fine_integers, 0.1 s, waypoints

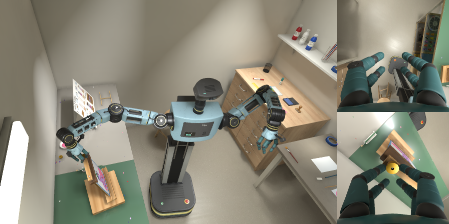R 213 -706 412, -1 21 -98, 49 86 18, 26, tips 18 -21 131, 19 20 131, -19 15 131, -19 -15 131. L 339 335 612, 31 0 -95, 26 -96 9, 36, tips 19 26 131, 19 -26 131, -19 -26 131, -19 26 131. Base. Camera 998 -429 1589, -69 18 -70, 13 98 12
21259,-70564,41165,-7660,-29626,-3156,2563,1841,-2141,13108,1857,2042,13101,-1857,1547,13094,-1857,-1549,13095,33934,33542,61173,30305,4155,4789,3556,1868,2607,13082,1857,-2568,13052,-1857,-2568,13147,-1857,2558,13128,0,0,0

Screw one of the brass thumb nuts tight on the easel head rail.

21321,-70504,41155,-7728,-29643,-3165,583,1840,-478,12548,1857,-231,12224,-1857,-164,12275,-1857,153,12324,33869,33518,61153,30221,4106,4827,3627,1867,2631,13071,1857,-2680,13052,-1857,-2563,13151,-1857,2631,13036,-19,-11,0
